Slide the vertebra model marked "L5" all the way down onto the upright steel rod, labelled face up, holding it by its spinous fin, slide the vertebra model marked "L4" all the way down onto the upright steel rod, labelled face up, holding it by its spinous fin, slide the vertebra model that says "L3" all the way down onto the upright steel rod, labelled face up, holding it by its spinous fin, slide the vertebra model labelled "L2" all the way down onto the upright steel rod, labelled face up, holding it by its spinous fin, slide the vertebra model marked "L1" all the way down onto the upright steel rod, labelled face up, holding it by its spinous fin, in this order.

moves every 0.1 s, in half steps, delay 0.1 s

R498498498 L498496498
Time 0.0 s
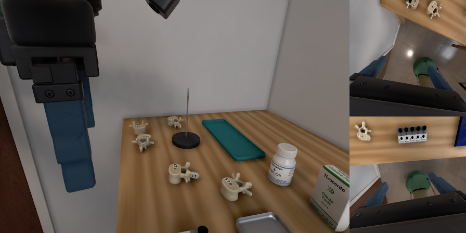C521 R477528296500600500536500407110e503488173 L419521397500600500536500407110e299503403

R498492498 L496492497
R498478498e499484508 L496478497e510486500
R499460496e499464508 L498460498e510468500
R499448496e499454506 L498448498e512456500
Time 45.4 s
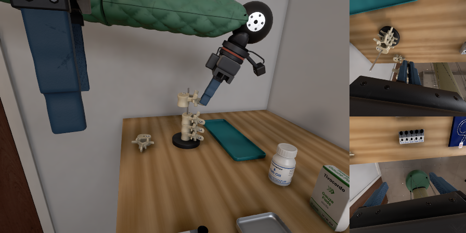C521 R476515296500600500536500407110e503475174 L520535382457590508481500402006e417468382

L515428582500532500500e529452485
L513466574500530500500
L507502550502522500500
L505520527502514500500
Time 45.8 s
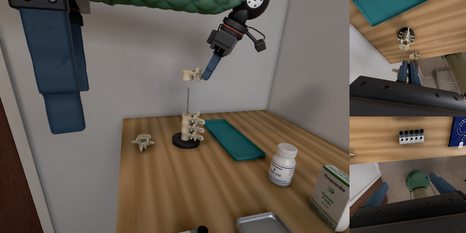C521 R477515296500600500536500407110e503475174 L523526398459590516462500407006e418460383

L501530506
L498526498
L497514495
hold
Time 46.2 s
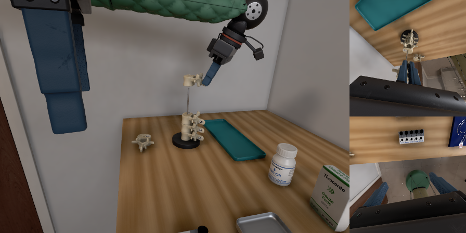C521 R477515296500600500536500407110e503475174 L524532399459590518460500409006e419463382

L496496497
hold
hold
hold
L499500494
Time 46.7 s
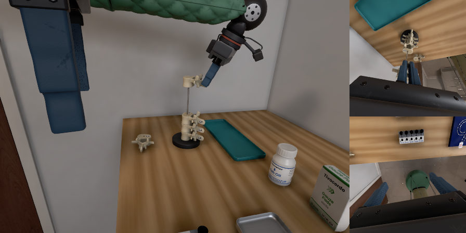C521 R477515296500600500536500407110e503475174 L523532399460590518460500409006e418463382

L499502494
L499504496
L498502498
L499504496
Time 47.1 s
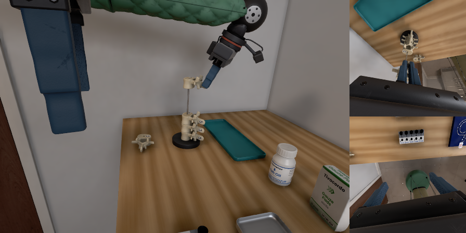C521 R477515296500600500536500407110e503475174 L524533399460590518460500408006e419464381

L499502496
L497502495
hold
L499498496
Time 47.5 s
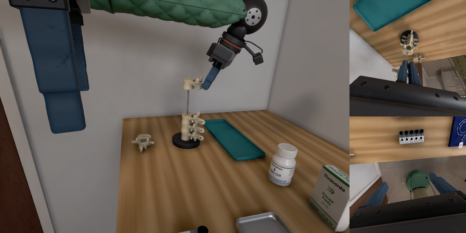C521 R477515296500600500536500407110e503475174 L524534399459590518459500409006e419464381

hold
hold
hold
L497504495
L497516495
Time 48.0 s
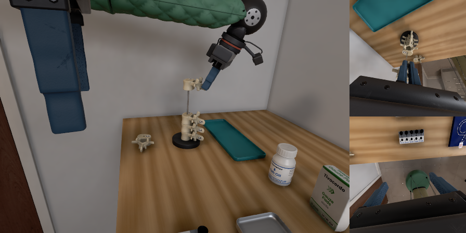C521 R477515296500600500536500407110e503475174 L524535399460590518460500409006e419464381

L496536497
L498552498
L499564496
L499564496e538534448
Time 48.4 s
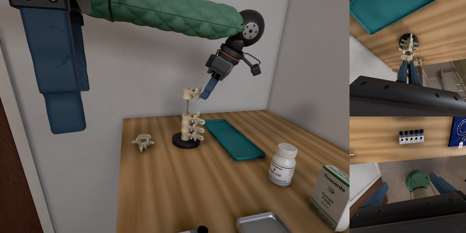C521 R477515296500600500536500407110e503475174 L524547399459590518460500408006e420470378

L497552495e533524453
L499536496
L497522495
L497514495
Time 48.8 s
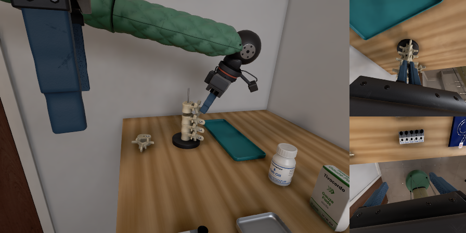C521 R477515296500600500536500407110e503475174 L523555399459590518459500409006e422473375

hold
hold
hold
L497496495500500500520
hold
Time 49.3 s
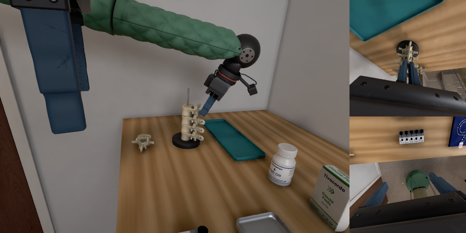C521 R477515296500600500536500407110e503475174 L523556399460590518459500409006e422473375

hold
hold
L503492494
L514484490
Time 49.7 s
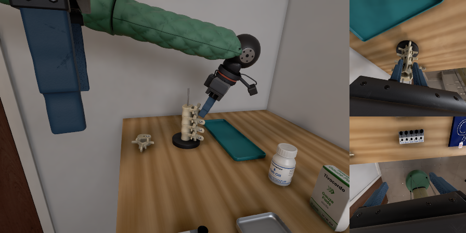C521 R477515296500600500536500407110e503475174 L524556398460590518459500409026e422473375

L524476482
L527472477500504500500
L514472468500514498500
L492472456500528498500
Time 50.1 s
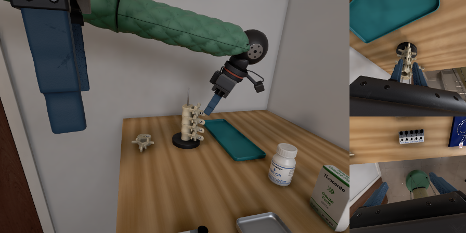C521 R477515296500600500536500407110e503475174 L529551394461590519456500410026e425471372

L461478450500542500500
L433488447500552500500e445498555
L411504453500556500500e429500562
L400518461500558500500e421504561
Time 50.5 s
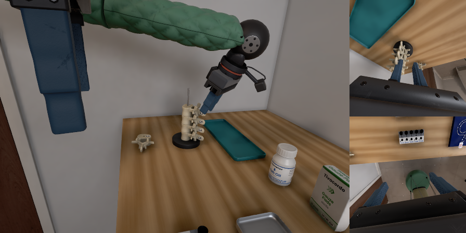C521 R476515296500600500536500407110e503475174 L519549386468590530432501427026e410470387

L394530470500558502500e418508556
L392542480500558502500e413508553
L389550485498560502500e412508548
L390552489498558502500
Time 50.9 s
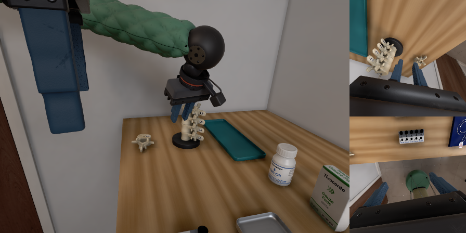C521 R477515296500600500536500407110e503475174 L495557380486590542406501466026e389469400

L394552492500554502500
L405552494500546500500
L429544499500534500500
L458536506500520500500
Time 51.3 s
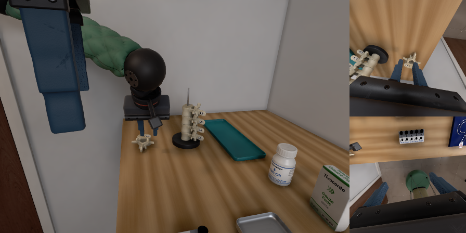C521 R476515296500600500536500407110e503475174 L478567379499590544400501496026e372470407

R501498496 L482528507500510502500
hold
hold
hold
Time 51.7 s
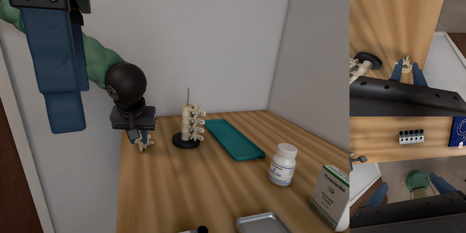C521 R477515296500600500536500407110e503475173 L475572381501590544400500503026e370471408

hold
L497506504
L498516510
L499532516
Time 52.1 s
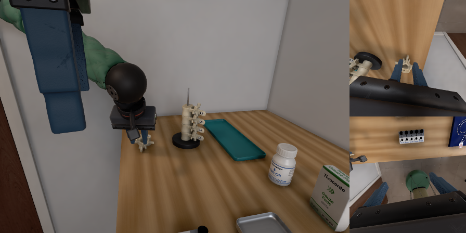C521 R476515296500600500536500407110e503475174 L474574382501590544400500503026e369472408

L500540520e516516491
L501538518
L501522514500500498500
L497510506
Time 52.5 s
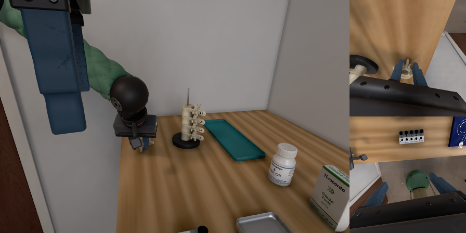C521 R477515296500600500536500407110e503476174 L475581386501590544400500503026e370474407

hold
hold
hold
L500496498500500500474
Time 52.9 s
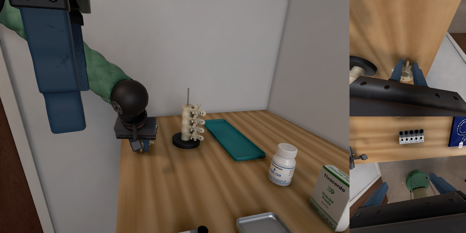C521 R476515296500600500536500407110e503476174 L474582386501590544400500503026e370474407

hold
hold
hold
hold
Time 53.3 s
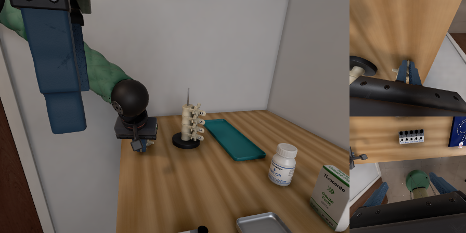C521 R477515296500600500536500407110e503476174 L475582386501590544400500503006e370474407

hold
L498494498
L498482498
L501464496
L507444497500494500500
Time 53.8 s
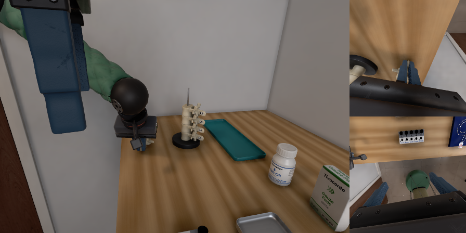C521 R477515296500600500536500407110e503476174 L475578386501590544400500503006e369473407

L515432497502486500500
L533426498502474500500
L549424499500464500500e565488480
L563414500500452500500
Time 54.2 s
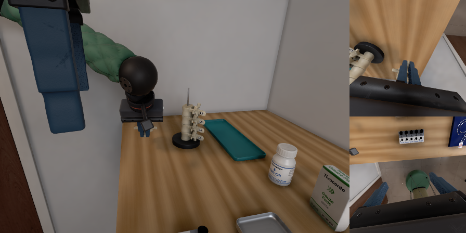C521 R477515296500600500536500407110e503475173 L483563387492590543402500482006e375469407

L569404503502446500500
L571400503502444502500
L570398507500446500500
L569396511500446500500e587478459
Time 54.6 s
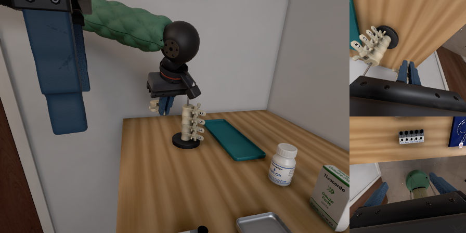C521 R477515296500600500536500407110e503475174 L498543388476590536416500445006e389466401

L570394517500444500500
L573406524502446500500
L578420531502446500500
L577454533502452500500
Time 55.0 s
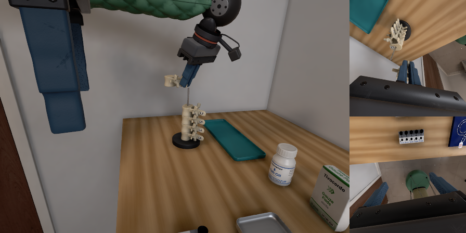C521 R477515296500600500536500407110e503475174 L514526394463590524444499417006e405460393

L572484530502460498500
L551510520502472498500
L526522511502486498500
L507528505
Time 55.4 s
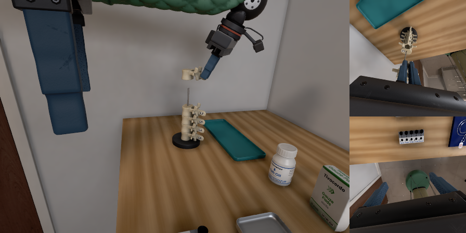C521 R477515296500600500536500407110e503475174 L523529399459590518460500409006e418461383

L500526500
L498514498500500500500e533508465
hold
hold
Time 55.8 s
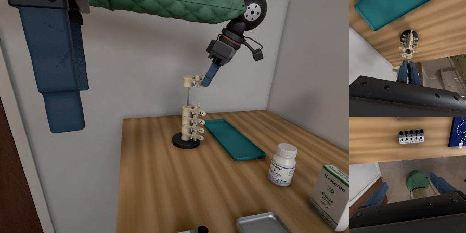C521 R476515296500600500536500407110e503475174 L523532399460590518460500409006e419462382

hold
L499500496
L496502497
L496504497
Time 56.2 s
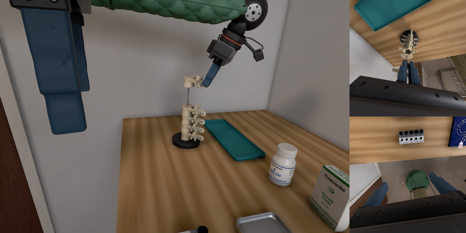C521 R477515296500600500536500407110e503475174 L524532399460590518460500409006e419462382

L498504498
L499504496
L499502496
L497500495
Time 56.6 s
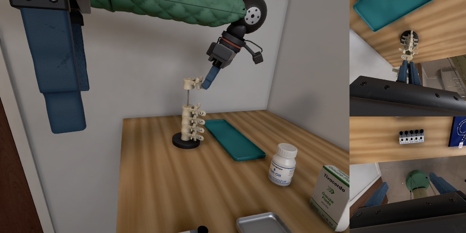C521 R477515296500600500536500407110e503475174 L524534399460590518460500409006e419463381

hold
hold
hold
L498506498
L498518498
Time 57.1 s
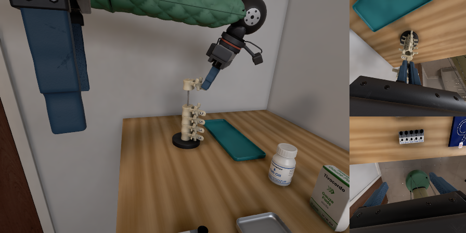C521 R477515296500600500536500407110e503475174 L524535399460590518459500409006e419463381

L497536495
L497548495
L497550495
L499538496
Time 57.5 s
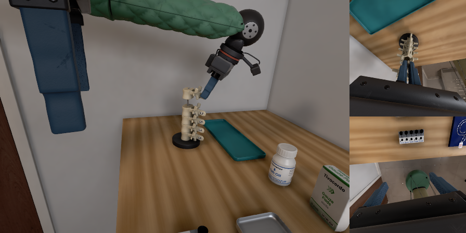C521 R477515296500600500536500407110e503475174 L523545399459590518459500409006e420468379

L499524496
L497512495
hold
L498496498
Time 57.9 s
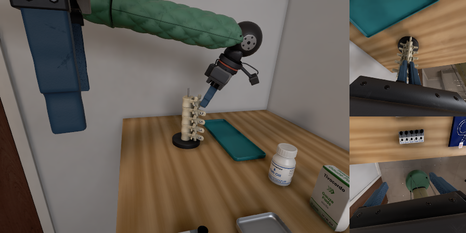C521 R477515296500600500536500407110e503475174 L523548399460590518459500409006e420470378

hold
hold
L499498496500500500536
hold
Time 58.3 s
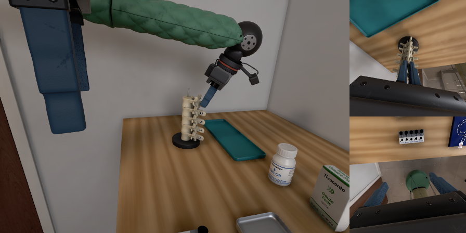C521 R477515296500600500536500407110e503475174 L524548399459590518460500409020e421470377

hold
L496494497
L498492498
L505488493
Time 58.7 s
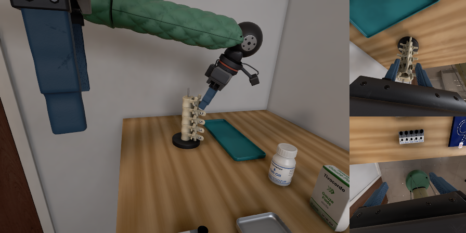C521 R477515296500600500536500407110e503475174 L524548399459590518460500409042e421470377

L517478487
L532458480
L543436476e572470432
L544424474
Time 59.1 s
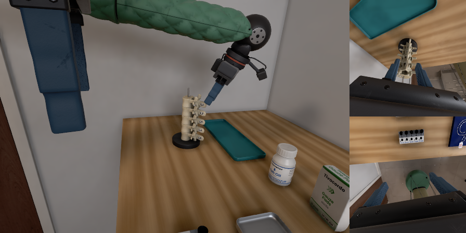C521 R477515296500600500536500407110e503475174 L530541396459590517460499409042e426467373

L541420477
L526440482
L514460488
L505480493
